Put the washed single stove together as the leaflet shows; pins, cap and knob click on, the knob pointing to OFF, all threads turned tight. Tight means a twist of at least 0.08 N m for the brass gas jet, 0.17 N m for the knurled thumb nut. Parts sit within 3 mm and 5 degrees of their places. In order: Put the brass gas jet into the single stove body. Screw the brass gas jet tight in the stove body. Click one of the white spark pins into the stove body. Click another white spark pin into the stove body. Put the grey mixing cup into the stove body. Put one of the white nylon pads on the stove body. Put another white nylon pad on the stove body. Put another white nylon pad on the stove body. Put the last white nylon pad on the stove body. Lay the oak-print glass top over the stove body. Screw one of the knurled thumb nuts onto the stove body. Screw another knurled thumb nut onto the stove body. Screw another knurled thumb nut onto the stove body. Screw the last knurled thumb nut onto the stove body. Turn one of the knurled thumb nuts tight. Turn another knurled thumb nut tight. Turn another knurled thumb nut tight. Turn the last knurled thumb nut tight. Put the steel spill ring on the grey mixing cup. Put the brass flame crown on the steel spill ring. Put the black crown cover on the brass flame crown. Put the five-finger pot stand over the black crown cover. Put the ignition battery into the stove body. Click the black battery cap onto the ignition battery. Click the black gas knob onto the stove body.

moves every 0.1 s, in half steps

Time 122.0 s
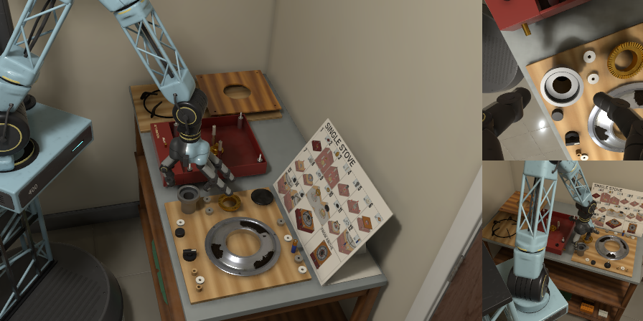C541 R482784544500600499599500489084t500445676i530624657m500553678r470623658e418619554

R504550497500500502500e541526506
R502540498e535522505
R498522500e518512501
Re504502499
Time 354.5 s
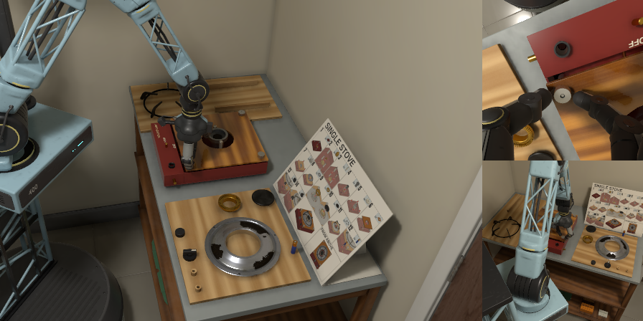C541 R481788578500600500502500600028t500473675i530622659m500524678r470622659e423622553

R500500500500396502500
R500502498500394500500r500503497
R498502498502394500500r500503497
R498502500502402500500t500501500i500502498m500499500
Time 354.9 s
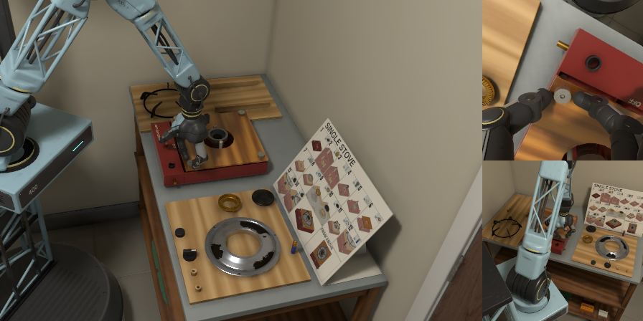C541 R481788578500600500429500570028t500473675i530622659m500524678r470621660e426623544

R500502498500432500500t500504500m500496500
hold
R500500502500532500500t500504500i500503497m500496500e495496519
R502500502500582500500t500504500m500495500
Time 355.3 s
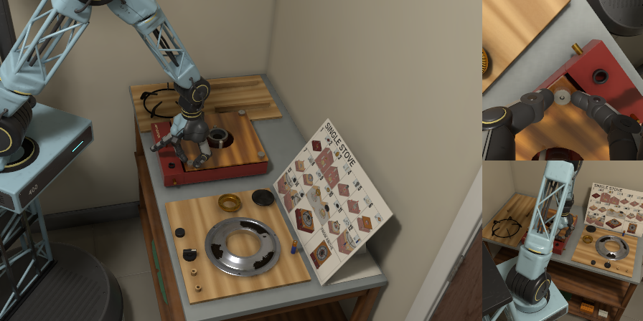C541 R481788578500600500416500554021t500477675i530621660m500521678r470620661e427623542

R500498502500602500500t500501500m500497499
R500500500500606500500t500504498i500501499m500491496r500502498
R500500498500604500500t500509497i500497502m500485494r500498502
R500500500500604500500t500508497i500494505m500486495r500494504e483498545
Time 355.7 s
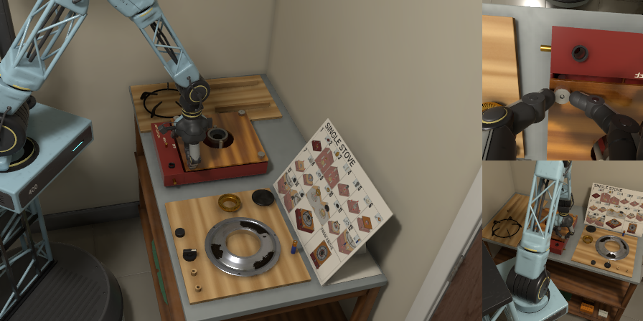C541 R481788578500600500480500598017t500478675i530619662m500518677r470619662e424622550

R502502498500604500500t500503499i500495504m500494498r500495504
R502502498500604500500t500501499i500500499m500496499r500498502
R502502498498604500500i500502498r500497502
R500502498498602500500i500502498r500501499
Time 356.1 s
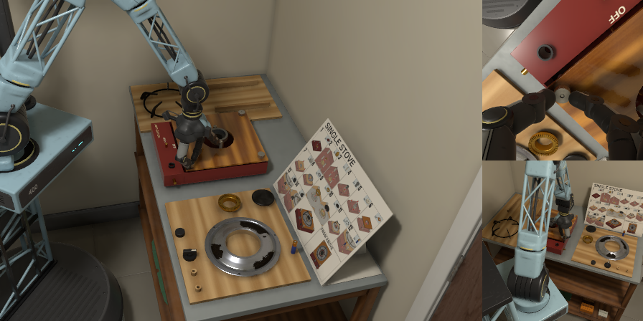C541 R481788578499600500556500583017t500478675i530614666m500518677r470614666e421622560

R500502498500602500500i500497502r500503497
R500502498500604500500t500503500e485506547
R500502498498604500500i500497502r500506495
R498502500498602500500
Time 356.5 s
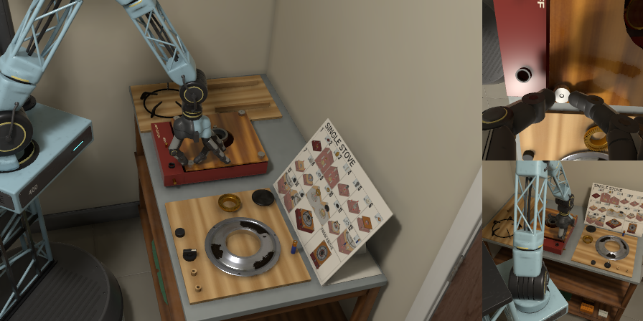C541 R482788578499600500598501518016t500478675i530612667m500518677r470611668e418623569

R500502498500602500500
R500502498500604500500t500503499m500495499
R498504500498604500500t500504499
R498504500498604500500e484514555
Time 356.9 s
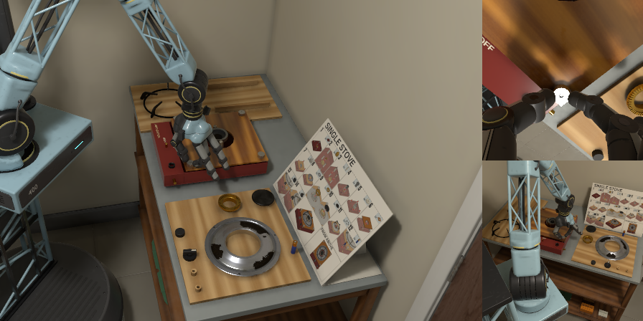C541 R481788578499600500582501443016t500478675i530611667m500517677r470611668e414625578

R498504500500602500500
R498504500500600500500
R500504498498600500500e482520553
R498504500498598500500
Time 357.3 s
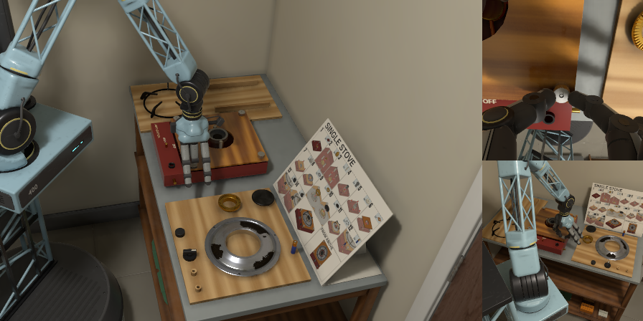C541 R481788577499600500518500402015t500479675i530611667m500517677r470611668e411628589

R498504500498598500500
R500504500500598500500e485526557
R500504500500596500500
R498504500498594500500
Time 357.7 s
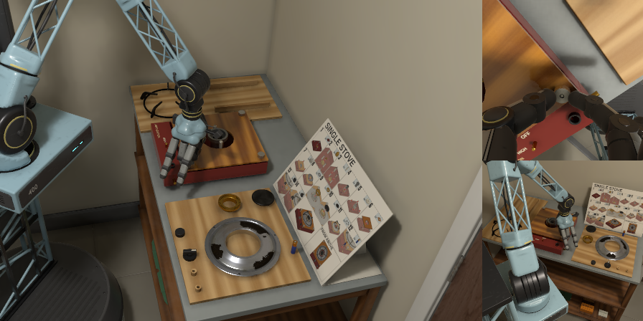C541 R481788578500600501446500416015t500480675i530611667m500517677r470611668e407633600

R498506500498594500500
R498504500498584500500t500502499m500497499r500504497
R498500500500550500500t500501500m500499500r500502499
R498498500500508500500t500499500m500501500r500501500
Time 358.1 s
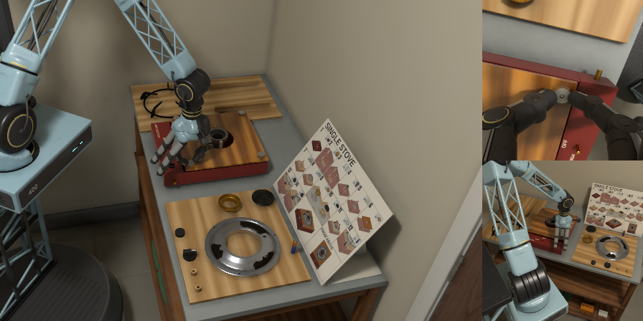C541 R481787578500600500409500459013t500480675i530611667m500517677r470612668e404638608

R498498498500456502500t500498500e505488483
R500500498500418500500m500502500
R502502498500406500500t500498500m500502500
R500500498500404500500t500496500m500504500
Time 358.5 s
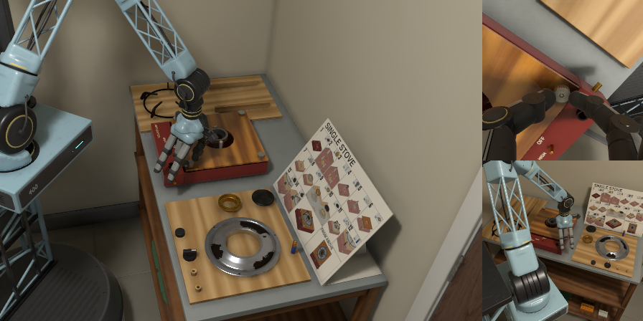C541 R481787577500600500440500420017t500479675i530611667m500518677r470611668e406633601

R500500500500404500500
R500502500500402500500t500497500
R500500500500416500500t500498501i500506495m500503501r500507495e514484463
R500500500500456500500t500498501i500510493r500510492
